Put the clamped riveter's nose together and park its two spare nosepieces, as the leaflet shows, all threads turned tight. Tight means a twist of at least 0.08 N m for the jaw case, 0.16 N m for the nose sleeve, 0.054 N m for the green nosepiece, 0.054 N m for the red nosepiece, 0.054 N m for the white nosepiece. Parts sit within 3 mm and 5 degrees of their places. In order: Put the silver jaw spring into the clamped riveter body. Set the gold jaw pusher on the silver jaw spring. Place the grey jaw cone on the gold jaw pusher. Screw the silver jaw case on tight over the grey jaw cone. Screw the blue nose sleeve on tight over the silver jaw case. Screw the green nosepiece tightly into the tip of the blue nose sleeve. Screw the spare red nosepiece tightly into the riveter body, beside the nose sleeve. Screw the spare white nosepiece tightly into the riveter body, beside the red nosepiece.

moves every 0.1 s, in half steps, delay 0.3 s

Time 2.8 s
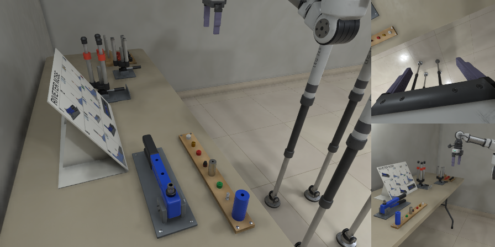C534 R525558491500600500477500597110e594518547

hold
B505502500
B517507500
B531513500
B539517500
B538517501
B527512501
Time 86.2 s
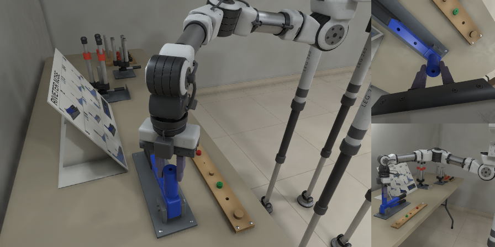C534 R495603348500600500589500455031e525535432

R500500500500620500500
R500500500500622500500
R500500500500622500500
R500500500500620500500
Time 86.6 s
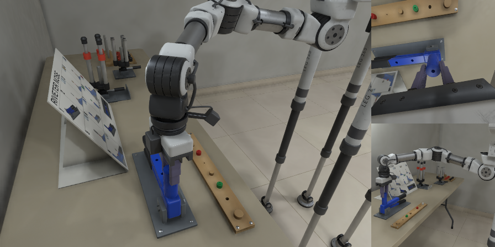C534 R495603348500600500524500403031e526532432

R500500500500620500500
R500500500500620500500
R500500500500614500510
R500500500500574500500
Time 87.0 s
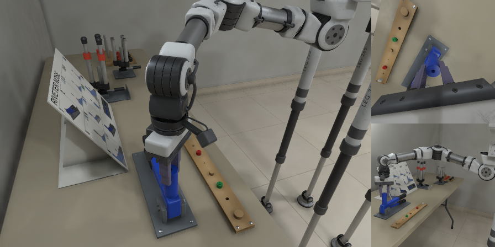C534 R495603348500600500442500418032e527530431

R500500500500530500500
hold
hold
hold
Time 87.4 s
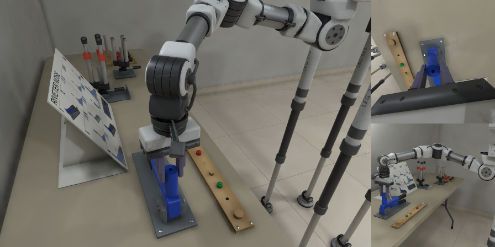C534 R495603348500600500409500459033e527528430

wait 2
R500500500500470500500
R500500500500438500500
R500502500500422500500
R500502500500426500480
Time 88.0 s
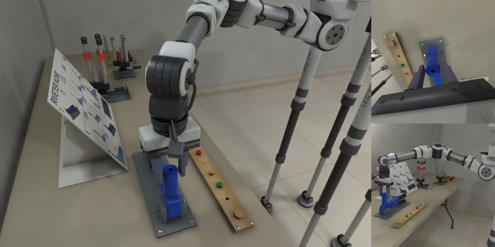C534 R495603348500600500415500448042e527528430

R500500500500454500500
hold
R500500500500498500500
hold
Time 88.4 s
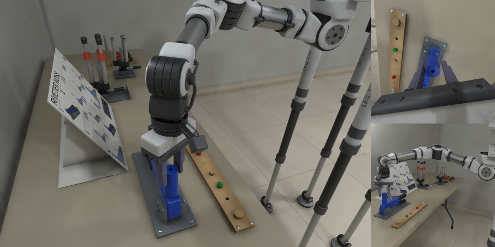C534 R495603348500600500443500418038e527530431

hold
R500500500500504500500
R500500500500530500500
R500500500500562500500
R500500500500578500500
R500500500500576500510
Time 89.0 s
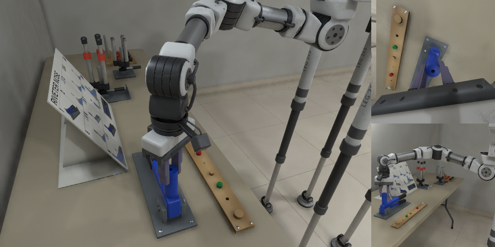C534 R495603348500600500442500419031e527530431

R500500500500548500509
R500500500500520500500
hold
hold
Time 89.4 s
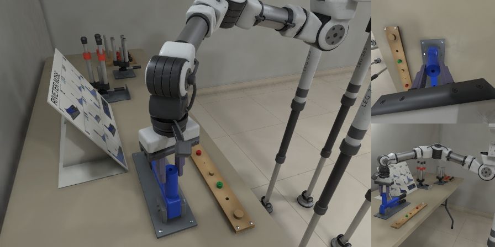C534 R495603348500600501410500457031e527528430

hold
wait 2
R500484500500476500500
R500466500500452500500
R500446500498430500500
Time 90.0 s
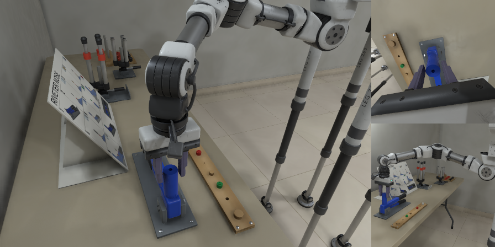C534 R495603348500600500408500461041e527528430

R504440503500414500491
R522460515500406500500
R546490529500406500500
R566518546500406500500
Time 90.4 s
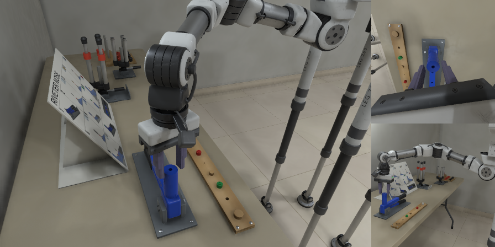C534 R495594348500600500435500424041e528525432

R579536553500406500500
R581554555500406498500
R577564550500406498500
R568576547500406500500
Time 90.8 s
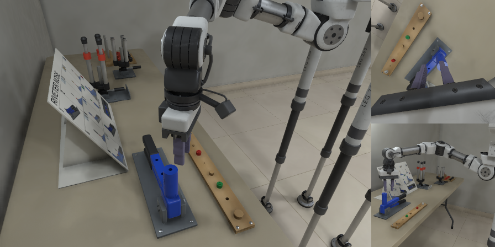C534 R505594355500600500490500401032e525523444

R561584540500406500500
R548592532500406500500
R535594524502410498500
R518576513502422500500
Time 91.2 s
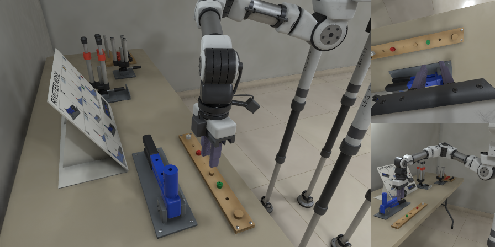C534 R522611366500600499562500421032e523529454

R507552505500438500500
R502524502500464500500
R500508500
hold
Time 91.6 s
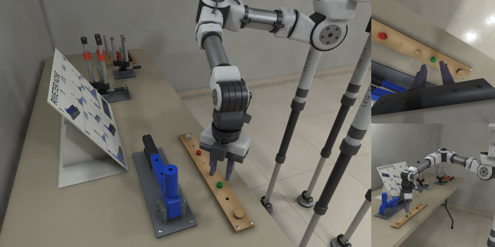C534 R527625369500600500593500463032e522538455

hold
hold
hold
hold
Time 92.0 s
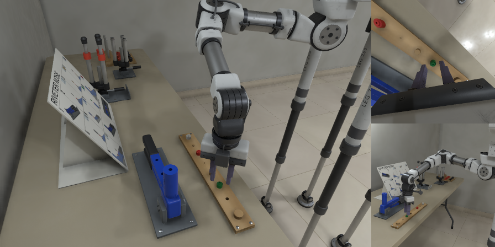C534 R527627369500600500596500472032e522539454

R498510500
R498522500
R500526500
R502520500
R500512500
R500508500
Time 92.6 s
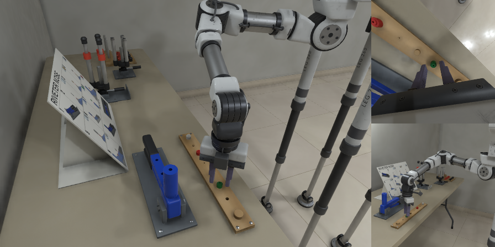C534 R527631369500600500596500472032e521541454

hold
hold
R500500500500500500476
hold
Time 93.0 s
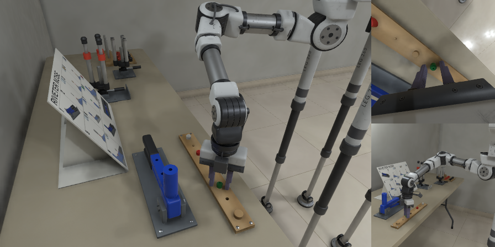C534 R527633369500600500596500472032e521542454

hold
hold
hold
hold
hold
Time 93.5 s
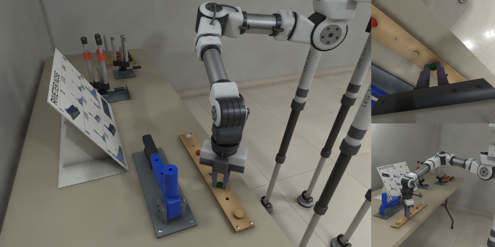C534 R527633369500600500596500472015e521542454

hold
R500484500500474500500
R498466498500444500500
R487440492500418500500
R474420482500402500500
R460410474500392500500
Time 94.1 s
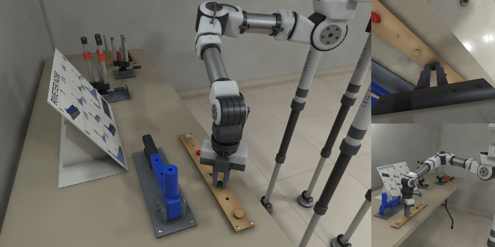C534 R527630369500600500600500491015e521540454

R449412466500390500500
R441418461500390500500
R438422458500390500500
R436426456500390500500
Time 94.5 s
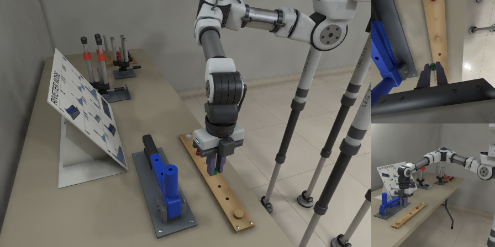C534 R519612364500600500580500560015e522534452

R434430456500388500500
R432438453500388500500
R434450456500392502500
R451476466500408502500
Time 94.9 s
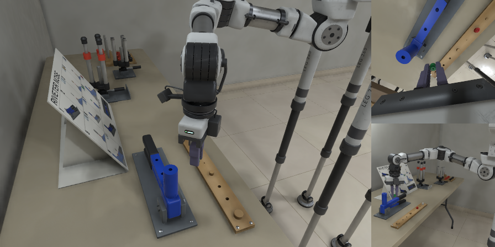C534 R506596355501600500514500599015e523532444

R469498481500428502500
R485506492500458502500
hold
hold
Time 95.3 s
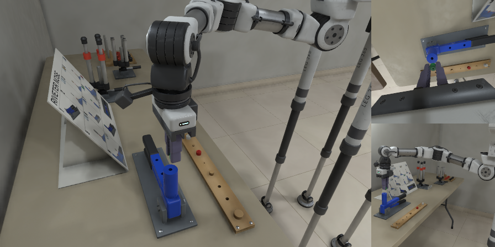C534 R495590348501600500450500587015e525533433

R500502500500500500500
hold
hold
hold
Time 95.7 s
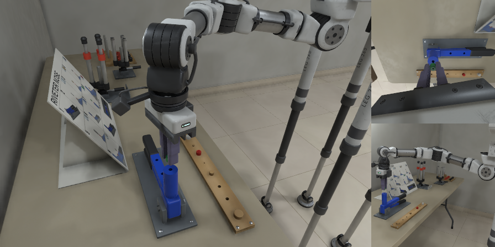C534 R495591347500600500444500583015e525534433

R502510500
R502518500
R500522500
R500518500
R500514500
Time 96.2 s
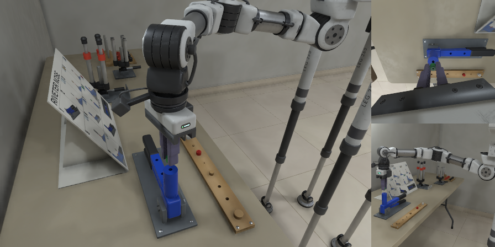C534 R495593347500600500444500583015e525535433

R500510500
R500506500
R500506500
hold
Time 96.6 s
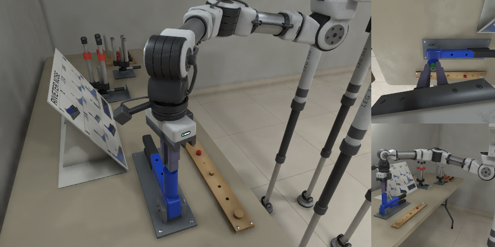C534 R495596347500600500444500583015e525536433

hold
R500504500500550500500
R500504500500598500500
R500504500500622500500
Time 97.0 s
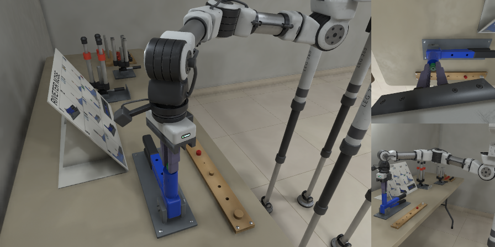C534 R495596348500600500444500583015e525536433

R500504500500624500500
R500504500500626500500
R500504500500626500500
R500502500500626500500
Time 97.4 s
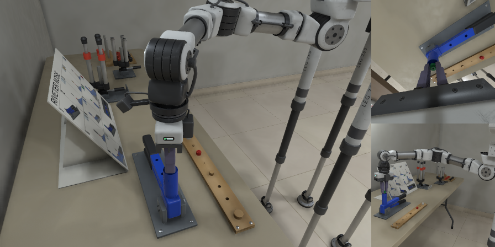C534 R495596348500600500518500598015e525535433

R500502500500624500500
R500502500500624500500
R500502500500624500500
R500502500500624500500
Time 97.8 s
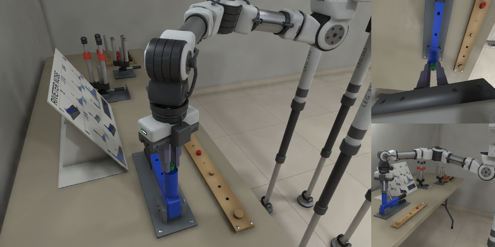C534 R495596348500600500588500548015e526533433

R500502500500624500500
R500502500500624500500e505482497
R500502500500624500500
R500502500500624500500
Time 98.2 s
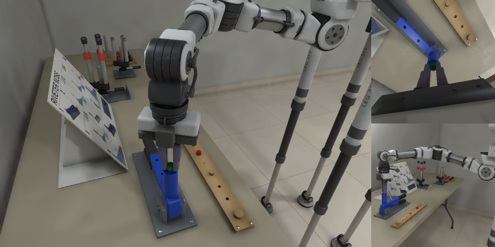C534 R495596348500600500588500452015e526531432

R500502500500624500500
R500502500500624500500
R500502500500624500500
R500502500500624500500
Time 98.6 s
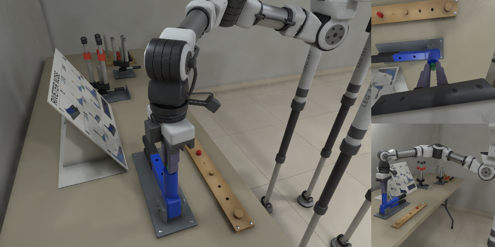C534 R495596348500600500529500404015e527527432

R500502500500624500500
R500502500500624500500
R500502500500616500510
R500502500500574500500
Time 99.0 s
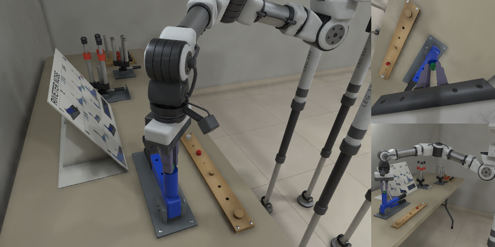C534 R495596348500600500443500418015e528524431

hold
R500502500500504500500
hold
hold
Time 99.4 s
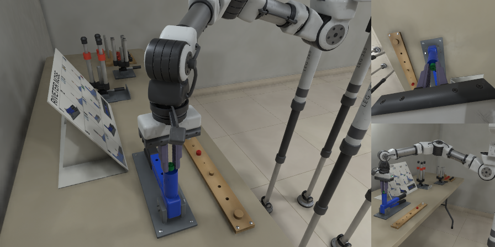C534 R495597348500600500409500460021e529522430

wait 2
R498498500500450500500
R500498500500402500500
R500500500500378500500
R500502500500376500500
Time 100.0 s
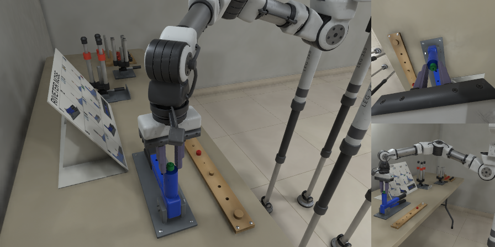C534 R495597348500600500410500457025e529523430

R500502500500376500500
R500500500500376500500
R500500500500376500500
R500500500500378500500
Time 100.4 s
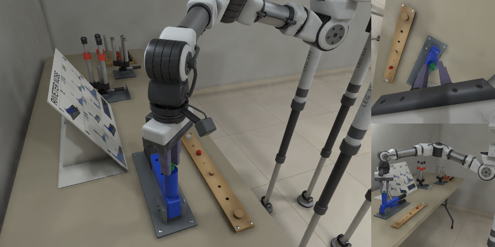C534 R495597348500600500474500403025e527527431

R500500500500378500500
R500500500500376500500
R500500500500376500500
R500500500500376500500
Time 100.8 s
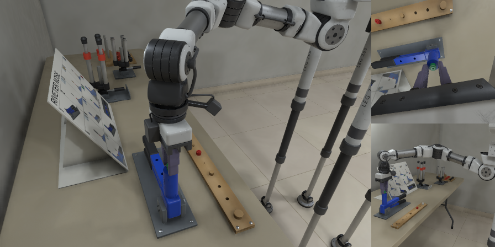C534 R495597348500600500558500419025e526530432

R498500500500376500500
R500500500500376500500
R500500500500376500500
R500500502500376500500
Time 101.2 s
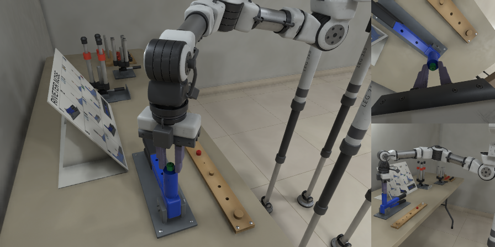C534 R495596348500600500600500494025e526532432

R500500500500376500500
R500500500500376500500
R500500500500376500500
R500500500500376500500
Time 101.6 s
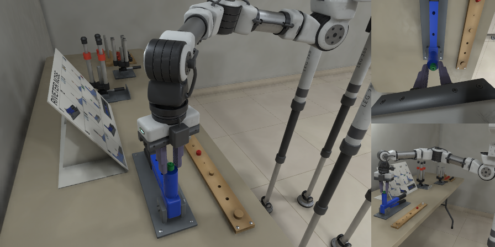C534 R495596348500600500559500581025e525535433

R500500500500376500500
R500500500500384500483
R500500500500426500500
hold
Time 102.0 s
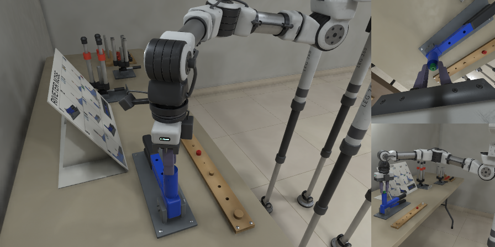C534 R495596348500600500474500597025e525537433

R500500500500496500500
hold
hold
R500500500500508500500
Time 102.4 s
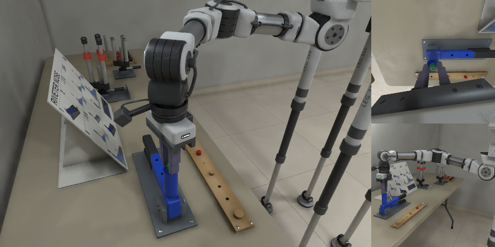C534 R495596347500600500444500583015e525537433

R500502500500550500500
R500502500500594500500
R500502500500618500500
R500502500500622500500e502484498
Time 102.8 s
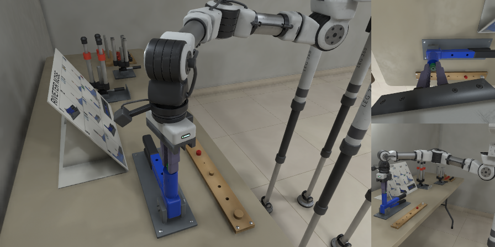C534 R495596347500600500456500590015e525537433

R500502500500624500500
R500502500500624500500
R500502500500624500500
R500502500500624500500
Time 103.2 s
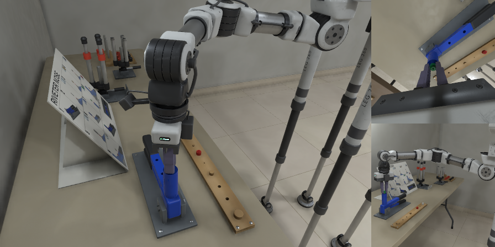C534 R495596348500600500529500596015e525534433

R500502500500624500500
R500502500500624500500
R500502500500624500500
R500502500498624500500
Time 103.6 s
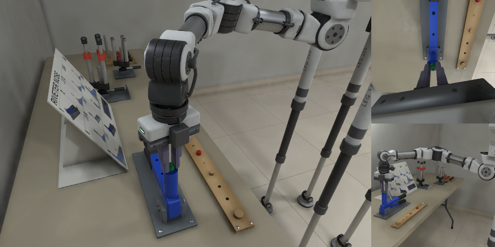C534 R495596348500600500593500538015e526532432

R500502500500624500500
R500502500500624500500
R500502500500624500500
R500502500500624500500
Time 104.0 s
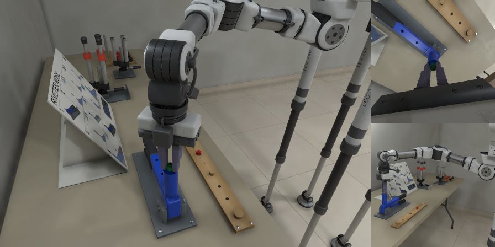C534 R495596348500600500582500442015e526530432

R500502500500624500500
R498502500500624500500
R500502500500624500500
R500502500500624500500
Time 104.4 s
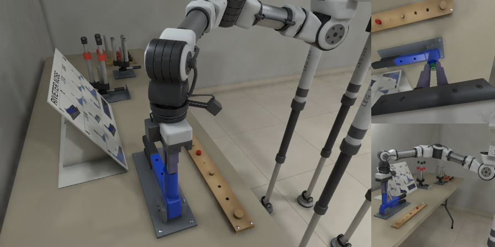C534 R495597348500600500518500402015e527527432

R500502500500624500500e509478493
R500502500500616500510
R500502500500574500500
hold
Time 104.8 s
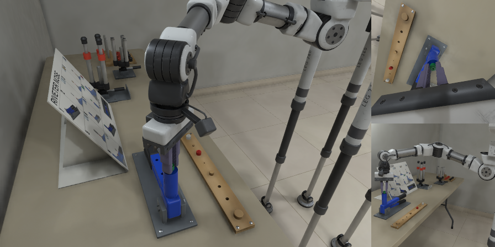C534 R495597348500600500435500424015e528524431

R500500500500504500500
R500500500
hold
hold
